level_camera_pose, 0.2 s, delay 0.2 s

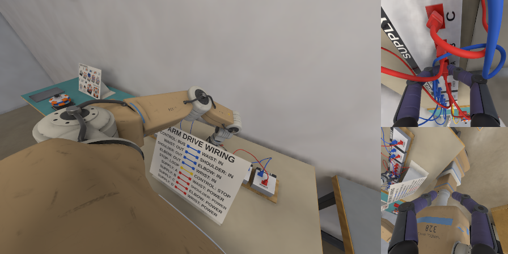R 421 247 -116, -39 91 15, 8 19 -98, 28, tips 0 -23 146, 0 22 146. L 83 632 452, -29 94 18, -60 -3 -80, 5, tips 0 12 143, 0 -10 143. Base. Head 50 44. Camera 1527, 0 69 73, 100 0 0
R605562221461591515508519402028t500500500i500500500 L521658363471594518440497420005t500500500i500500500 B500500500 E500500

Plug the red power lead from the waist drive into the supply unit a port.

L521659363471594518440497420000t500471483i500541470 E499500
